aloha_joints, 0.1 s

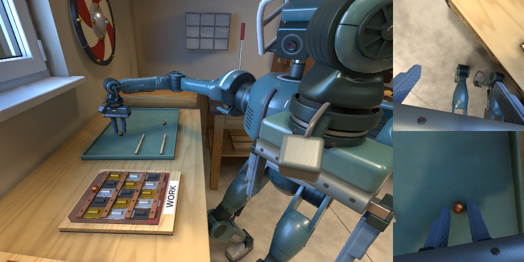R joints 79 78 -76 78 -93 93 -54, 432 -551 35, 0 0 -100, 80 -60 -1, 27. L joints 143 47 -120 99 -55 96 -135, 415 243 250, 0 0 -100, 0 -100 0, 110. Torso joints 244. Base. Camera 613 307 455, -52 -72 -46, -82 58 2
[2.494, 0.813, -2.090, 1.732, -0.955, 1.684, -2.352, 1.00, 1.382, 1.361, -1.323, 1.355, -1.618, 1.627, -0.944, 0.24, 0.244, 0.000, 0.000, 0.000]

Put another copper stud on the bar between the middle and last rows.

[2.494, 0.814, -2.090, 1.732, -0.955, 1.684, -2.352, 1.00, 1.362, 1.361, -1.330, 1.355, -1.616, 1.601, -0.944, 0.24, 0.244, 0.000, 0.000, 0.000]
